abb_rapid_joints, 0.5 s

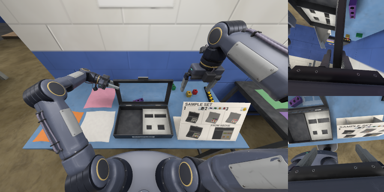R joints 6 2 23 84 -20 99 15, 374 -241 429, 0 0 -100, 0 -100 0, 110. L joints 19 45 5 64 38 89 73, 564 190 268, -5 -91 -42, 99 1 -13, 27. Torso joints 587. Base. Head 0 49. Camera 51 0 748, 66 0 -75, 0 -100 0
T_ROB_R: MoveAbsJ [6.1,2.2,22.7,84.5,-20.3,98.8,14.5], vmax, fine, tool0;
T_ROB_R: g_MoveTo 110.0;
T_ROB_L: MoveAbsJ [19.3,45.3,5.1,63.9,38.4,88.9,73.3], vmax, fine, tool0;
T_ROB_L: g_MoveTo 26.8;
Set_torso [587.1];
Set_base [0.0,0.0,0.0];
Set_head [0.0,48.8];

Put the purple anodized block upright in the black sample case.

T_ROB_L: MoveAbsJ [20.5,42.0,5.7,69.5,38.8,85.9,68.1], vmax, fine, tool0;
T_ROB_L: g_MoveTo 26.6;
Set_base [0.1,0.0,0.0];
Set_head [-0.1,48.8];
